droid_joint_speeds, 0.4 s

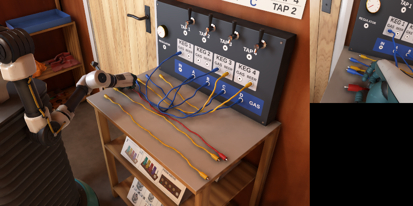R joints -4 4 112 -23 -50 56, 485 -297 14, 49 8 -87, 69 -65 32, 13, tips 18 27 106, 17 67 108, 6 43 74, -10 41 65, -21 39 59. Torso joints 296. Base. Camera -521 -944 754, 73 37 -58, 42 -91 -4

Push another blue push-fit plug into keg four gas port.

[0.24, 0.29, -0.18, 0.32, -0.12, 0.05, 0.85, 0.000, 0.000, 0.000, 0.000, 0.000, 0.000, 0.000, 0.000, 0.000, 0.000, 0.000, 0.000, 0.000, 0.000, 0.000, 0.000, 0.000, 0.000, 0.000]
